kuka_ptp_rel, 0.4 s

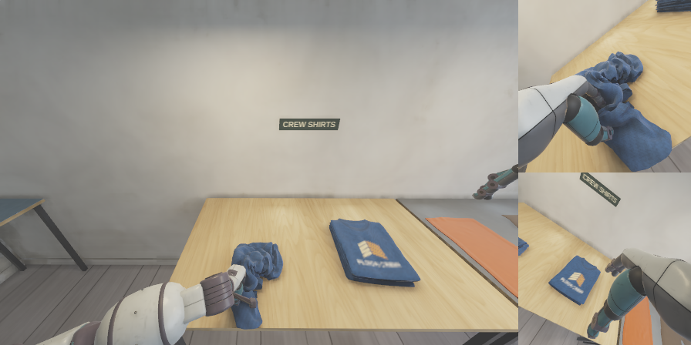R joints 7 65 46 118 75 -103 9, 439 -600 501, 0 0 -100, 100 0 0, 119, tips 21 -14 152, 30 130 154, 6 130 155. L joints 39 44 -67 123 11 -76 67, 505 81 36, 0 -1 -100, -100 10 0, 39, tips 22 -32 153, 30 -88 154, 6 -93 154. Torso joints 561. Base. Head 0 28. Camera 130 0 769, 88 0 -47, 0 -100 0

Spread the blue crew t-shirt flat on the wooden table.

L: PTP_REL {A1 -0.26, A2 -0.04, A3 -0.07, A4 -0.25, A5 -0.31, A6 0.30, A7 0.06}
L: GRIP(40.3)
L: SET_thumb({thumb_x 0.0, thumb_y 1.6, thumb_z -0.1})
L: SET_index({index_x -0.1, index_y 0.0, index_z -0.2})
L: SET_middle({middle_x -0.1, middle_y 1.9, middle_z 0.2})
